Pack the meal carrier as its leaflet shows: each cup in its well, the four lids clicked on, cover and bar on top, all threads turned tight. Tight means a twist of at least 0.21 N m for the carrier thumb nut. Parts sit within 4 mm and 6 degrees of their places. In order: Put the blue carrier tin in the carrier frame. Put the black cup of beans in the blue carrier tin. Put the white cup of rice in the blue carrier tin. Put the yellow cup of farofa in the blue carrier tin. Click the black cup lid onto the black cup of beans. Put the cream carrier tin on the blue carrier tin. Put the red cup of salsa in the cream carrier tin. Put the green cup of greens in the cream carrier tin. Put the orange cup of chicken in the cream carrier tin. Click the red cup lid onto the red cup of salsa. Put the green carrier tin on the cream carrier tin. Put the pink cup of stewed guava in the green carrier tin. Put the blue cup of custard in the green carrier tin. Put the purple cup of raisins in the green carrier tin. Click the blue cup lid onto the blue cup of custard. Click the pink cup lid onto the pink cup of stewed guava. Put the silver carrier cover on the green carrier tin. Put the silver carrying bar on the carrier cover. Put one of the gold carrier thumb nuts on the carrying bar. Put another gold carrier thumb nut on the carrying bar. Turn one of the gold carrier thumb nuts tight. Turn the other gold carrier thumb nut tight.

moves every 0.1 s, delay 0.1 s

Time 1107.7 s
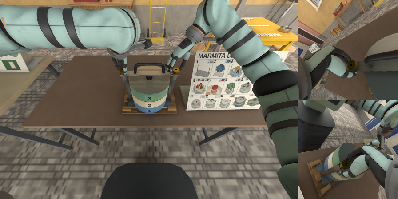C555 R526573338500600500410500456034t513516605i517563605m504562605e588556298 L470573337499600500559500419033t512483604i518437605m503438605e413525296 E500543

R499499499500502500500t500505500i500495500 L500499499500502500500i500505500
R499499498501505500500t500502500i500498500m500499500 L500499499500506500500t500496500i500504500m500504500e496511502
R499498498501510500500t501510498i500493499m500497499 L500499499500510500500t500495499i500503499m500500499
R500498499500524499500t502519495i500489497m500494498 L500499499500521500500t501484496i500509497m500503498
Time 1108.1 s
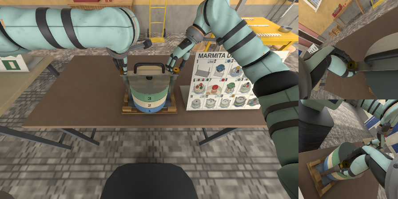C555 R526573337500600500408500460026t513519605i517559605m504558605e588557298 L470572337500600500555500417027t513481604i518442605m503442605e411527296 E500543

R500498499500539499500t502521493i500487496m500493498e520510487 L500499498500534500500t502475492i499515495m500506498
R499498498500546500500t502518494 L499499498500539500500i499515495e473543494
R499498498500548500500t502515496i499490497m500495499 L498498499500539499500t502476492i499516495m500507499
R500498498501547500500t503513497i499492498m500496499 L498499499500538499500t502479493
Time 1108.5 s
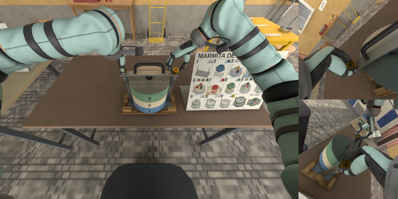C555 R526573338501600500401501511022t511522604i518556605m504556605e597560293 L471573337499600499514499401021t513478604i517443605m503444604e402540295 E500543

R500498498501545500500t503511498i499494499m500497500 L498499499500538499500t501481494i500513496m501505498
R500498499501542500500t503508498i499495499m500498499e506487497 L499499499500538500500t500486496i500511498m501503499
R500498499500539500500t503505499i499496499 L499499499500538500500t499490497i500508498m501502499
R499499499500537500500t503504499i500497499m500499499 L499499499500539499500t498493499i500506499m500501500e498525497
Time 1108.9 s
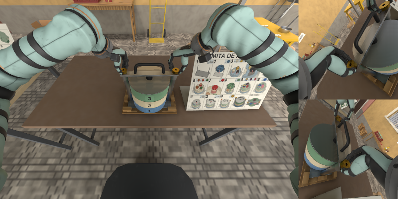C555 R526573338501600500430501571022t512522604i518557605m504557605e603555289 L470573338499600499458499409021t514478604i518443605m503444604e395552291 E500543

R500499499501536500500t502503500m500499500 L499499499500540499500t498496499i500505499m500501500
R500498498501536500500t502504499 L499499499500542499500t498496499
R499498498500537500500t502507499i499495499m500498500 L500499499500545500500t498497499i500504499e516514509
R499498499500537500500i499494499 L500499499500548500500i500506498
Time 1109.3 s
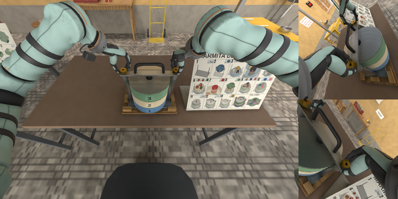C555 R526573338501600500478500598024t513521604i518558605m504557605e600545291 L470573338500600499413500450023t513478604i518442605m503443605e395561290 E500543

R500498499500538500500 L500499499500549500500t499495499i500507498m500502499
R499498498500540499500i500495499 L500499499500549500500t500493498i500508498
R499498498500541499500t501506498i500496499 L499499498500548500500t501490498i499509498m500503499
R500497499501528500500t501504499i500497499m500499499 L499498498500532500500t501489497i499510498m500504499
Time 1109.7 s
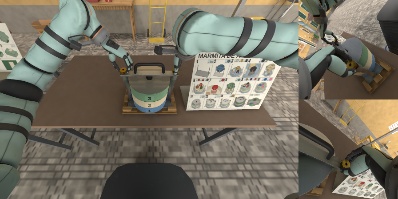C555 R526573338500600500536500593023t513522605i518557605m503556605e590531295 L470573338500600499403500522023t512478604i518442605m503443605e405561296 E500543

R500497499501511500500 L500498499500512500500t502488498
Rt501505499 Lt501489498
Rt502509498i499495499 Lt501491498i500508498
Rm500499500 Lt501493498i500506498m500502499
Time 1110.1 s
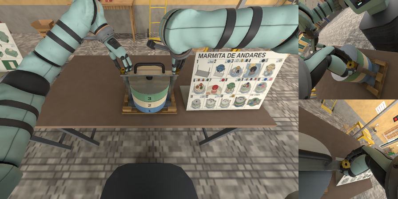C555 R526573338500600501558499581023t513521604i518557605m503556605e584524295 L470573338500600499413501550022t512478604i518443605m503444605e411557299 E500543

R499498498500497500500t501503500i500498500 L499499498501497500500t500497499i500503499m500501499
R499498498500492500500t500499500i500501500m500501500e505513502 L499499498501492500500t500501500i499500500m500499500
R500499499499480500500t500498500i500501500m500501500 L500499498500477500500i500499500m500499500e489512494
R500499498499466500500t500497500i500502500m500502500 L500499499499459500500t501502500i500498500m500498500
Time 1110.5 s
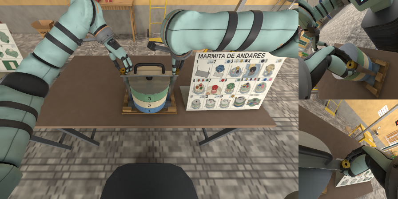C555 R526573338500600500550500587025t513520605i518559605m503557605e585527295 L470573338500600500408500540024t512479604i517441605m503443605e409559299 E500543

R499499498500461500500t500497500i500502500m500503500 L500499499500451500500t501502500i500498500m500498500
R499499499500461501500t500496500i501502500m500503500 L499497499501450500500t501503500i500496500m500496500e475504485
R500499499500462501500 L499497498500450500500t500503500
R501499499500464500500i500501500m500502500 L500498498500452499500i500498500m500498500
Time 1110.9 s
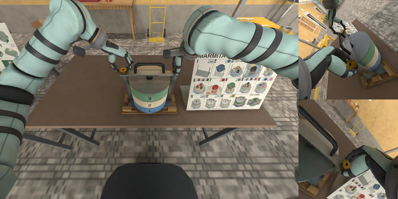C555 R526573337501600500494500600031t513517604i518561605m503560605e597541293 L470573338499600499405499468030t512482604i518438605m503439605e399562292 E500543

R501499499500464500500m500502500 L501498499501456499500e491488495
R500499499500463501500i499501500 L501498499500459500500t500501500
R501499499500463501500 L501499499500460500500m500499500
R501499499500462500500 L500498499500461500500
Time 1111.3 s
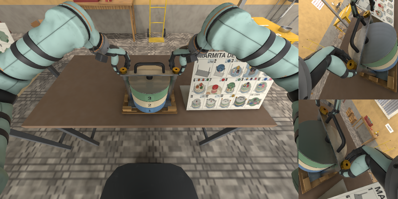C555 R526573337501600500442500582034t513516604i518562605m503562605e603552289 L470573338499600499445499416033t512483604i518437605m503438605e394555290 E500543

R500499499500460500500 L500498499500462500500
R499498499500457501500 L500498499500462500500e517476510
R500498499499454501500e480513512 L500498498500462500500
R500499499500453500500 L500498498500461500500
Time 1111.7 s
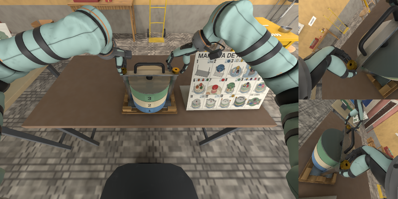C555 R526573338500600500405500532034t513516604i517562605m503562605e601558290 L470573338500600499501499400034t512484604i518437605m503437605e398544293 E500543

R500500499500452500500 L501498499500458500500
R499498499500453500500 L500498499500457501500
R499498499501468500500 L500497499500470501500
R500498499501488499500 L500497498501488500500
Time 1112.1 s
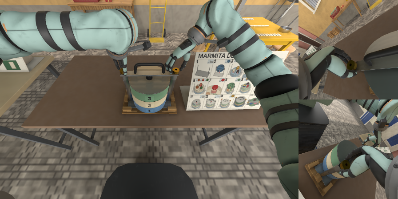C555 R526573338499600500407499464034t513516604i517563605m503562605e590558296 L470573338500600499558500418034t512484604i518437605m503437605e411528296 E500543

hold
R499498498
Rt500502500i500498500m500499500 Lt500499500i500502500m501501500
Rt500505500i500495500m500496500 L500499499499501500500t500495500i500505500m501504500
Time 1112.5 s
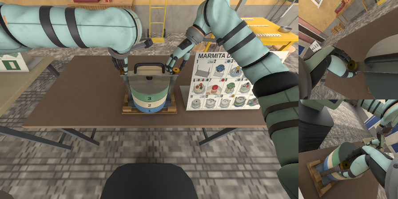C555 R526573338500600500409500459034t513516604i517562605m503562605e588557298 L470573338500600500562500422034t512484604i518437605m503437605e413525296 E500543

R500498499500502500500t500505500i500495500 L500499499499502500500i500505500
R500498499500506500500t500505500i500496500m500496500 L499499499500505500500t500496500i500505500m500504500
R500498498500510500500t500506499i500496499m500499500 L499498499500510500500i500502499m500499500
R499499498500523499500t501514496i500491497m500497499 L499498499500522500500t501486496i500508497m500502499e482526500
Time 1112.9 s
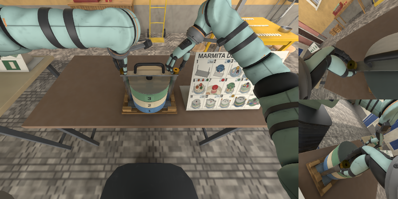C555 R526573338500600500406500465026t512520605i517558606m503558605e589558297 L470573338500600499557500418027t513481605i518442606m504441605e412526296 E500543

R499499499500539499500t503520494i500486496m500495498 L500499499500535499500t502476492i500514495m500506498
R499498499501547500500t504518495i500489497e524506485 L499499498500539499500t502474491i499515496m500507498
R499498498501547500500i499488497m500495499 L498498499500539499500t502475491i499516495m500506498
R499498498501546500500t504516496i499489497m500497499 L498498499500538499500t502477492m500505499
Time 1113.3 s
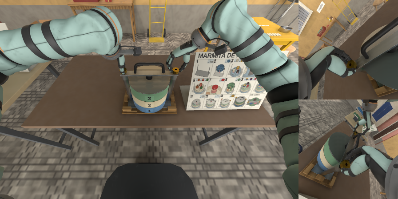C555 R526573338501600500403501523022t511522604i519556605m503556604e597559292 L470573337500600499510499401022t513477604i518442605m504444604e402539295 E500543

R499498499501544500500t504513497i499491498 L498499499501538499500t501480493i500515496e484535491
R499498499500541500500t504510497i499492498m501499499e505487497 L499499499501538499500t500483495i500513497m500503500
R500499498500538500500t503508498i499494498m501500500 L499498499500538499500t500487496i500510497m500502499
R500499498501537500500t503506499i499495499 L499499500500539500500t499490497i500508498m500501499
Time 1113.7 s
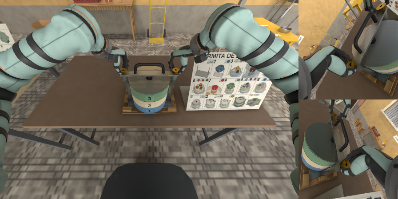C555 R526573338501600500437501577022t512522604i518557605m503557604e603554289 L470573338500600499454499411022t513477604i518442605m503443605e395553291 E500543

R500498499501537500500 L499499499500539500500t499493499i500507499m500501500e503521501
R499498499500537500500t503508499i499492499m500498500 L500498499500542499500t498494499i499506499
R499498499500536499500i499492498 L500499499500545499500t499493499i499509498
R500498499500537499500t503507499i499494499m500499500 L499499499500547500500t499493498i499508498
